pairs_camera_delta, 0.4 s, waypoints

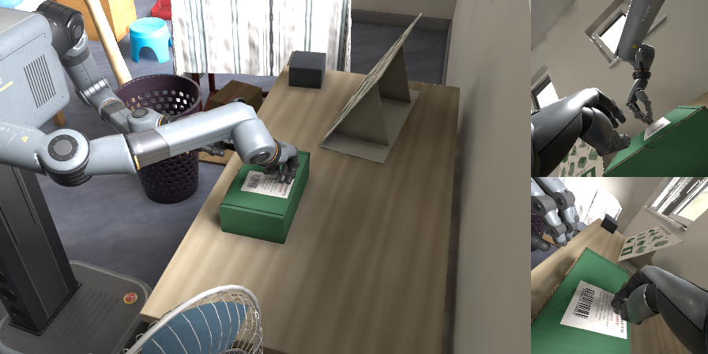R 27 1 1263, 6 71 70, 51 -62 59, 0, tips 15 44 122, 24 50 124, 6 50 124, -13 51 121. L -105 -73 1307, 82 55 18, -51 54 67, 22, tips 17 -28 124, 25 -66 125, 6 -66 124, -14 -66 121. Base. Camera 926, -2 -76 -64

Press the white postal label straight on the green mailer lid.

R: position x=-34 y=+1 z=+13 rotation rx=+0.0 ry=+0.4 rz=+0.3 thumb thumb_x=+5 thumb_y=+23 thumb_z=-11 index index_x=-1 index_y=-15 index_z=-7 middle middle_x=+0 middle_y=-7 middle_z=-4 ring ring_x=-1 ring_y=+1 ring_z=+0 | L: position x=-1 y=-51 z=+39 rotation rx=+0.3 ry=-0.6 rz=+1.6 grip=+1 thumb thumb_x=+0 thumb_y=+0 thumb_z=+0 index index_x=+0 index_y=+0 index_z=+0 middle middle_x=+0 middle_y=+1 middle_z=+0 ring ring_x=+0 ring_y=+1 ring_z=-1 | base forward=+0 left=+0 turn_left=+0.0
